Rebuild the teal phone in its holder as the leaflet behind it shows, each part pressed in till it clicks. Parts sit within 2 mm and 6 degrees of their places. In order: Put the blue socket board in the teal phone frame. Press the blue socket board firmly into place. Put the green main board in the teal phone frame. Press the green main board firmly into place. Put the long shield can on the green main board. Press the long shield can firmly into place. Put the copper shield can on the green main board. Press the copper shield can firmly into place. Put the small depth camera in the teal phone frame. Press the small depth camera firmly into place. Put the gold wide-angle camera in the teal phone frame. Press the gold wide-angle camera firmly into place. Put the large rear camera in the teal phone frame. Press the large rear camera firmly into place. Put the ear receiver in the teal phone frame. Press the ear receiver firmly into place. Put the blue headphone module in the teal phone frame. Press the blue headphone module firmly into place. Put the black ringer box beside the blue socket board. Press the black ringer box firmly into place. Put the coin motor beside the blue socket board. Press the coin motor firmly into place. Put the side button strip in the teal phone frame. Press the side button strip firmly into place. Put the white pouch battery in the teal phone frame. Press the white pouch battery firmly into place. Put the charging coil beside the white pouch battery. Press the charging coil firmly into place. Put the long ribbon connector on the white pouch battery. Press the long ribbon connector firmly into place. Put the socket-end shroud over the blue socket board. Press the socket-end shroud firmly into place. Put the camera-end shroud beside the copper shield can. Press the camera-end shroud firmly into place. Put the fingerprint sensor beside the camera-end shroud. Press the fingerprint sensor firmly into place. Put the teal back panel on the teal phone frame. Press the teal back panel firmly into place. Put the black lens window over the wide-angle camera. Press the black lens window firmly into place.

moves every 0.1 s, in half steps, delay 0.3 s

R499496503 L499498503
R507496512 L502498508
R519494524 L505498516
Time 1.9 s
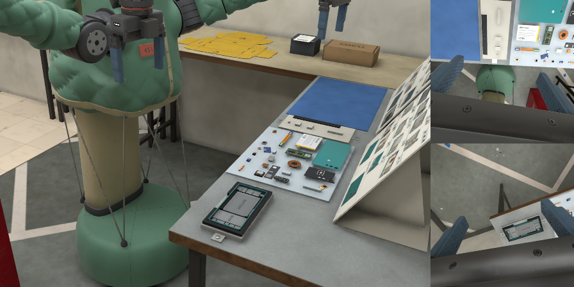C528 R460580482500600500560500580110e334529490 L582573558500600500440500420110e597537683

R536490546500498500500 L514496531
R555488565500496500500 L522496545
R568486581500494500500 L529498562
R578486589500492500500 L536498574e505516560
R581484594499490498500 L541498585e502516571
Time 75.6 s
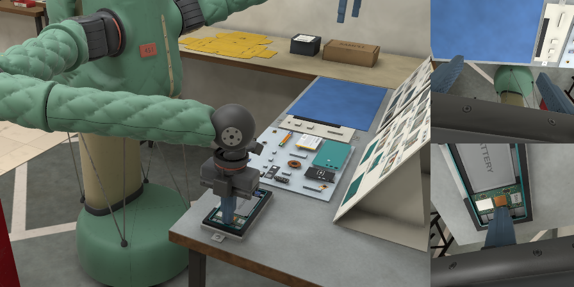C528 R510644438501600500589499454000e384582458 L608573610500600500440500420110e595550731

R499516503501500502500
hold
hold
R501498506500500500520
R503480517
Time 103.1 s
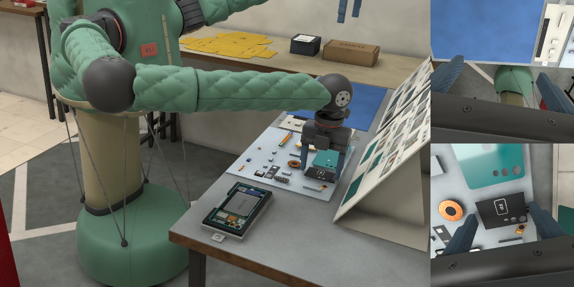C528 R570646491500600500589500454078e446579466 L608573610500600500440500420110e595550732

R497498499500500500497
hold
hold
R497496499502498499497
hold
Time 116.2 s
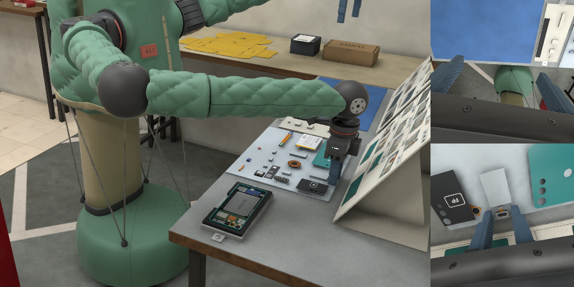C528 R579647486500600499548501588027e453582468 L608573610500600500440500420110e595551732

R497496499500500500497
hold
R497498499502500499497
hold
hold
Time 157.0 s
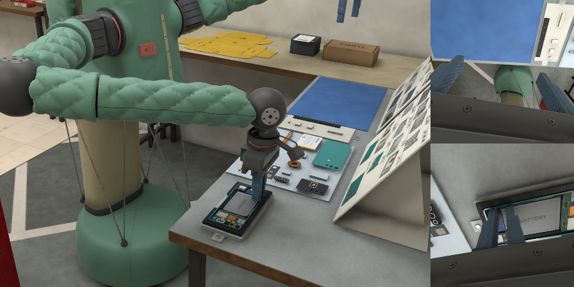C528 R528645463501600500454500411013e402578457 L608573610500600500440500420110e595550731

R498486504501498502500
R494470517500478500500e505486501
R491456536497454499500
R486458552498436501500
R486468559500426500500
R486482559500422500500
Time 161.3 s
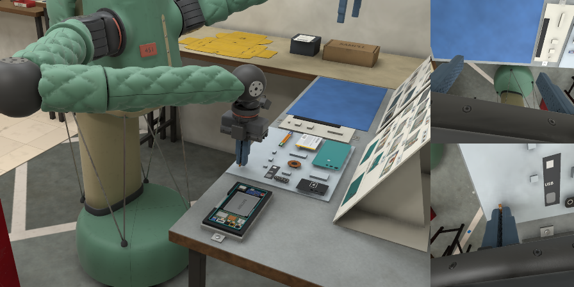C528 R521643499500600500589500454003e402578457 L608573610500600500440500420110e595550731

hold
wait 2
R499484487
R500470465
R502464432e491492501
R504468400e484492500
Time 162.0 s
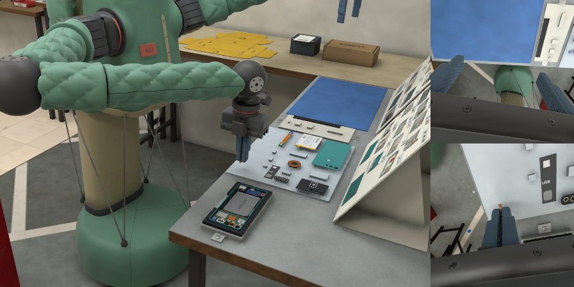C528 R521641499500600500589500454003e402578457 L608573610500600500440500420110e595550731

R504476377e488500500
R503490371e497508499
R504502377e502508499
R506510383e513510499
R504518407
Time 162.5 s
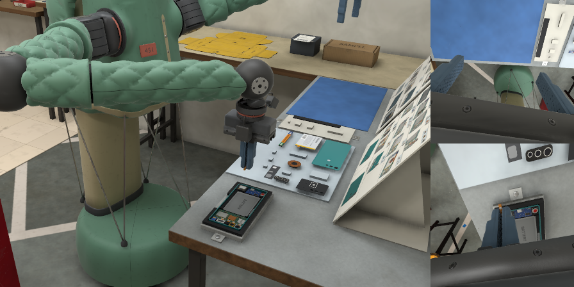C528 R522634475500600500589500454003e397576458 L608573610500600500440500420110e595550731

R503522433
R500524461
R500524479
R499522491
R500514500
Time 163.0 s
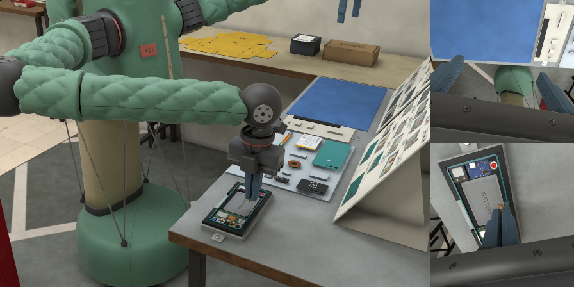C528 R524639450500600500589500454003e397578457 L608573610500600500440500420110e595550732

R499506503
hold
hold
hold
hold
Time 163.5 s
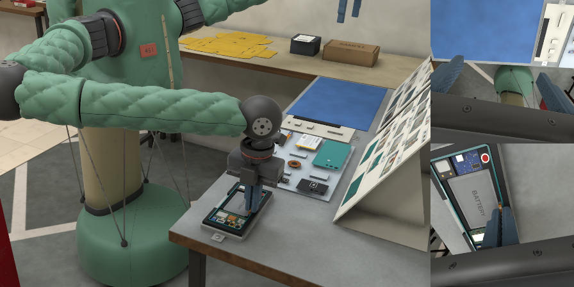C528 R523644448500600500589500454003e397580457 L608573610500600500440500420110e595550732

R501498502
hold
R499500503
hold
R498498501500500500514
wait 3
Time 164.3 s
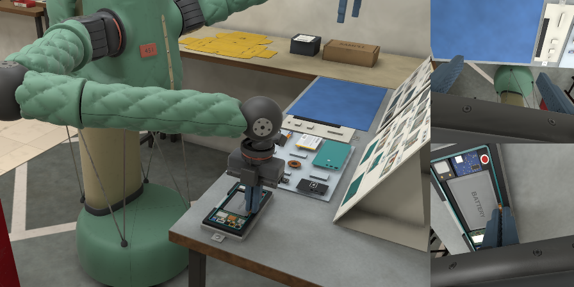C528 R524644449500600500589500454003e397580457 L608573610500600500440500420110e595550732

hold
R498494501
R498490501
hold
R499494503
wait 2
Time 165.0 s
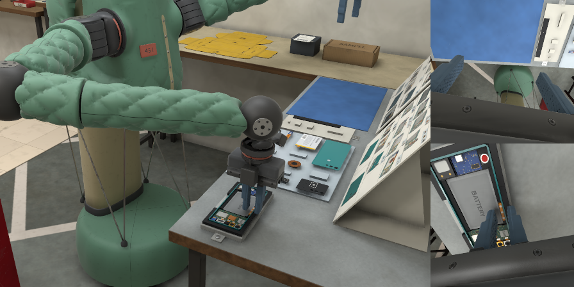C528 R524643448500600500589500454017e397580457 L608573610500600500440500420110e595550732

R508500498
R515502494
R511504496
R503506498
R498504501
hold
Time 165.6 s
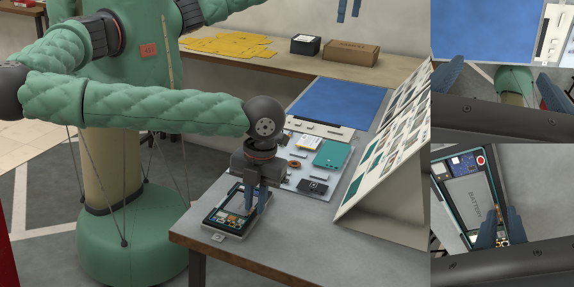C528 R526644448500600500589500454017e400580457 L608573610500600500440500420110e595550732

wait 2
R498506501
R498512501
R497518502
R497520502
hold
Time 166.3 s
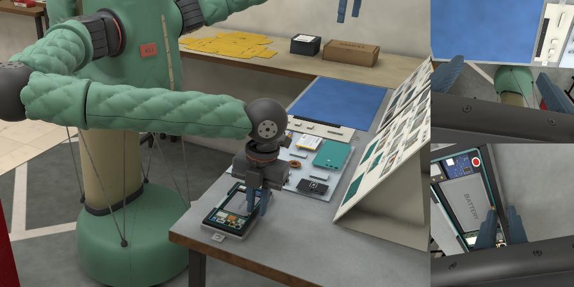C528 R526644447500600500589500454018e400581457 L608573610500600500440500420110e595550731

hold
hold
R498502504
R501484509500502500540e510490501
R515466533499516498540
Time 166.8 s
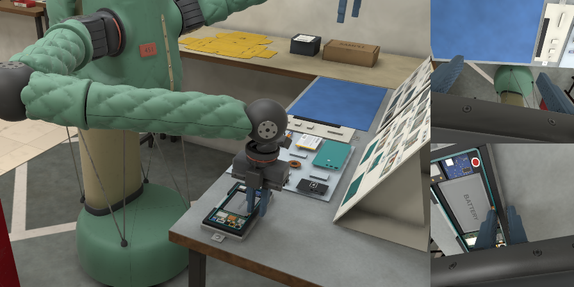C528 R526645447500600500589500454017e400581457 L608573610500600500440500420110e595550731

R528452560499534498540
R540456583500544500540
R545468592500548500536
R547478593500550500500e569486506
R548482594502552499500e570484508
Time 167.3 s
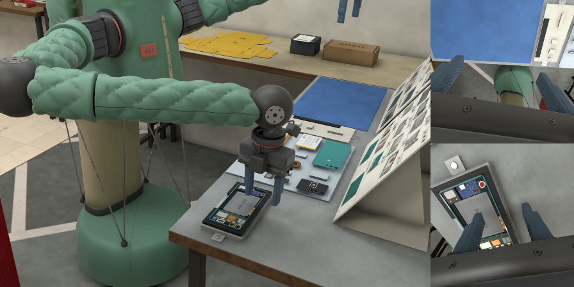C528 R530639456500600500580500440068e402578458 L608573610500600500440500420110e595550732

R548486597502550499500e571486510
R546490598500550500500
R548492597500550500500
R548494594500550500500
R548498597500550500500
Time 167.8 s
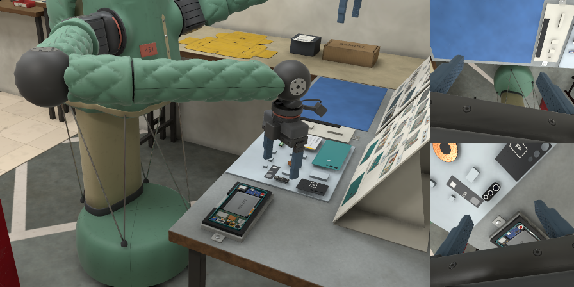C528 R543634481500600500545500411093e417573459 L608573610500600500440500420110e595550732

R549500599500550500500e586490524
R548502597501548497500
R547504595501548497500
R546510594500548500500
R545514592500548500500
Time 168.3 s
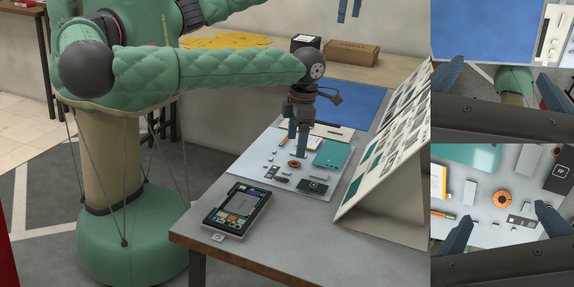C528 R557634507500600500500500400093e436570464 L608573610500600500440500420110e595550732

R539516579500540500500e578504533
R531516565502532499500e567506530
R521516548502520499500
R513518534501510497500
R507510517
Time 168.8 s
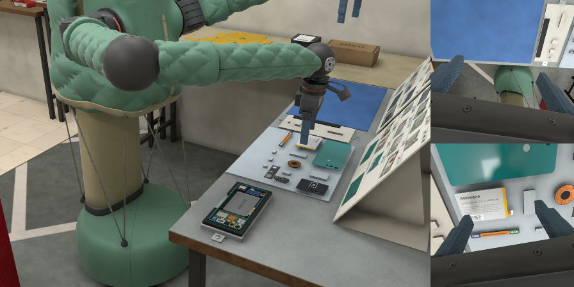C528 R569638530499600500461499408093e456569471 L608573610500600500440500420110e595550732

R501502506500500500500
hold
hold
hold
hold
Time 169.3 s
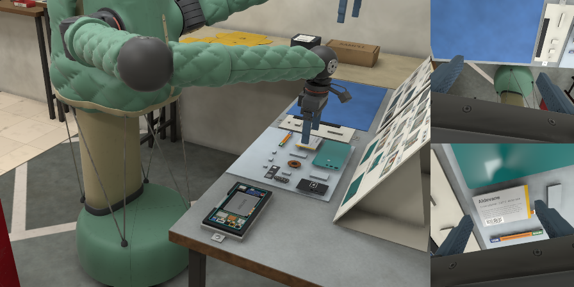C528 R572641536500600500454500411093e463570474 L608573610500600500440500420110e595550731

R496496498
hold
R496496498
hold
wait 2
R498510501
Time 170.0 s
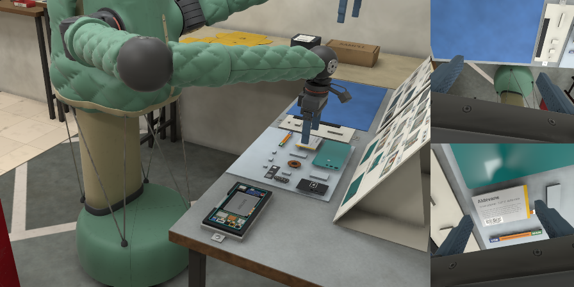C528 R572641536500600500455500411093e462570474 L608573610500600500440500420110e595550732

R498522501
R497524499
R497516499
R497508499
hold
hold
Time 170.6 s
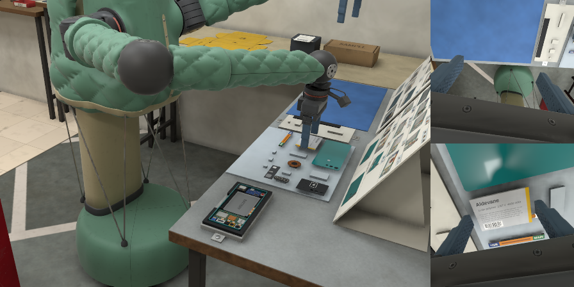C528 R572645536500600500455500411093e463572474 L608573610500600500440500420110e595550731

R497496499500500500497
hold
hold
R498498501500500500497
hold
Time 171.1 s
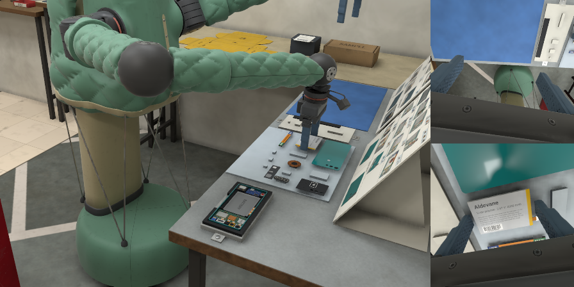C528 R572646536500600500455500411090e463572474 L608573610500600500440500420110e595550732

R497496499500500500497
R497496499
R497496499499500498497
hold
hold
